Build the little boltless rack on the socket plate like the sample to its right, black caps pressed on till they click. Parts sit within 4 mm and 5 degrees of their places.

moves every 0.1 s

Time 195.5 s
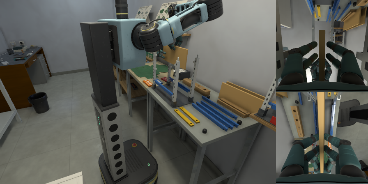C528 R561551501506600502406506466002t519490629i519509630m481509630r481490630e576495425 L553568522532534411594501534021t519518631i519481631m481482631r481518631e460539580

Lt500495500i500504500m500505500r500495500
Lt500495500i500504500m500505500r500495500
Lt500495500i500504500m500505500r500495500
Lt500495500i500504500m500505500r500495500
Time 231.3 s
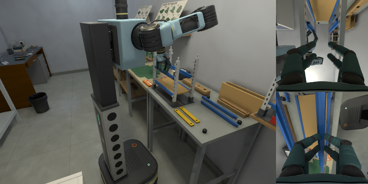C528 R545589494521597507409523466005t519490630i519511630m481511630r481489631e577506434 L543568549533534412594500534030t518523631i519477631m481477631r481523631e451540580

R497507499
R499509499
R500510498
R500507498e499501503
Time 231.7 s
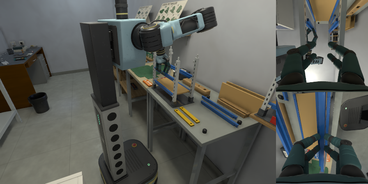C528 R545592494521597508409522465005t519490630i519511630m481511630r481489631e577508435 L543568549533534412594500534030t518523631i519477631m481477631r481523631e451540580

hold
Ri500457467r500547446
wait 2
Rt500520489i500475487m500476487r500532478
Rt500499500i500499500m500499500r500500501
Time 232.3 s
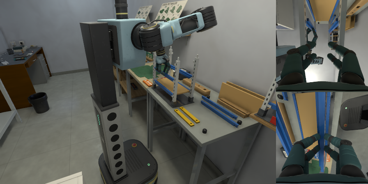C528 R545592494521597508409523465005t519490630i519511630m481511630r481489631e577507435 L543568549533534412594500534030t518523631i519477631m481477631r481523631e451540579

Rt500498500i500502500m500502500r500498500
Rt500497500i500504500m500504500r500496500
R500502499t500492499i500510500m500510500r500490499
Rt500490500i500511501m500512501r500489499
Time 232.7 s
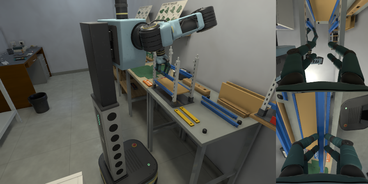C528 R545592494521597508409522465014t519485631i519515630m481515630r481484632e577507436 L543568549533534412594500534030t518523631i519477631m481477631r481523631e451540579

Rt500492500i500508500m500507501
Rt500497501i500503501r500497500
R500495498
R501487499r500502500
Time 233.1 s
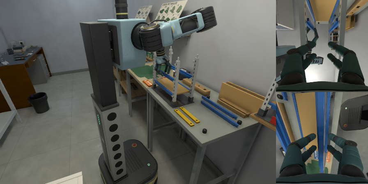C528 R545592494521597508409522465029t519477631i519522631m481522631r481477631e577507436 L543568549533534412594500534030t518523631i519477631m481477631r481523631e451540580

R502481500
R503477500
R502481500
R501488499
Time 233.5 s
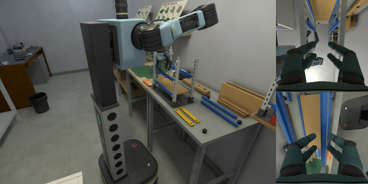C528 R546586494521597508409522465028t519478631i519522632m481522631r481478631e577504433 L543568549533534412594500534030t518523631i519477631m481477631r481523631e451540580

hold
hold
R500499499
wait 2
R500499499e500501499 L499502499e501503500
